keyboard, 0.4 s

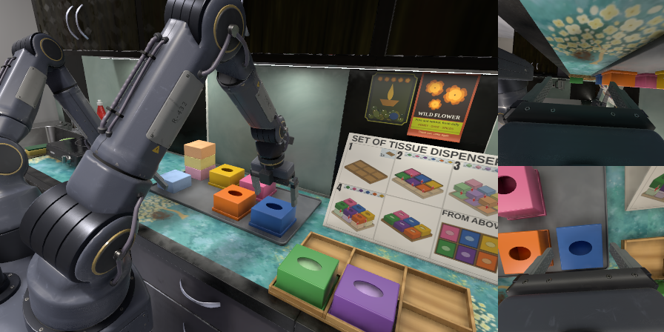R 89 362 705, 17 95 25, 83 0 -56, 110. L -298 391 758, 75 47 -47, 54 0 84, 110. Base. Camera 462, 1 36 93, 100 -3 0

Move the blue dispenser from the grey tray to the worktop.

R> f35
